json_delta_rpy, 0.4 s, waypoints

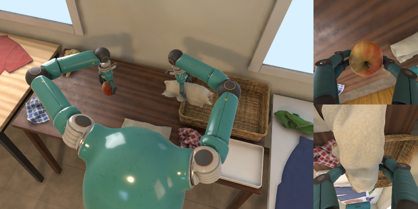R 541 -80 954, 9 -29 -95, 100 3 9, 63, tips 0 -50 145, 12 29 147, -12 31 147. L 449 321 926, 0 0 -100, -53 -85 0, 66, tips 0 43 145, 12 -40 147, -12 -39 146. Base. Camera -362 -167 2050, 56 15 -81, 28 -96 2

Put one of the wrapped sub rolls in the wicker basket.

{"right": {"position": {"x": 36.1, "y": -79.7, "z": -0.8}, "rotation": {"roll": -0.6, "pitch": -2.8, "yaw": 0.1}, "grip": 0.38, "thumb": {"thumb_x": 0.0, "thumb_y": 9.5, "thumb_z": 0.1}, "index": {"index_x": 0.0, "index_y": -7.0, "index_z": -1.4}, "middle": {"middle_x": 0.0, "middle_y": -7.8, "middle_z": -1.6}}, "left": {"position": {"x": 0.1, "y": 0.0, "z": 0.7}, "grip": 0.40, "thumb": {"thumb_x": 0.0, "thumb_y": -9.8, "thumb_z": -0.9}, "index": {"index_x": 0.0, "index_y": 6.3, "index_z": -0.4}, "middle": {"middle_x": 0.0, "middle_y": 9.3, "middle_z": -1.0}}, "base": {"forward": 0.0, "left": -0.1, "turn_left": 0.0}}
